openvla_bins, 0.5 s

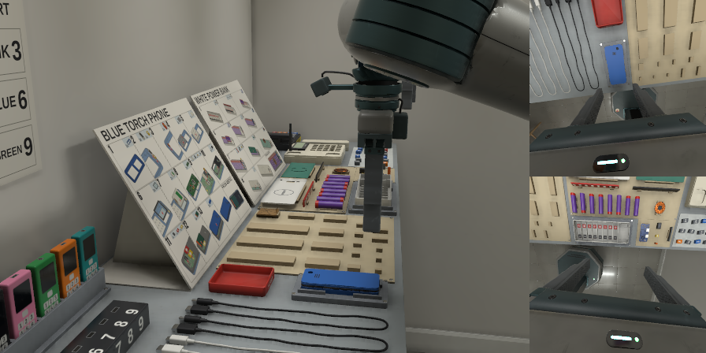R 357 -188 1389, 1 97 25, 31 -25 92, 128. L 166 60 862, 1 97 25, 21 -25 95, 70. Base. Camera 412, -1 -97 -26

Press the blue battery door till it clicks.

done
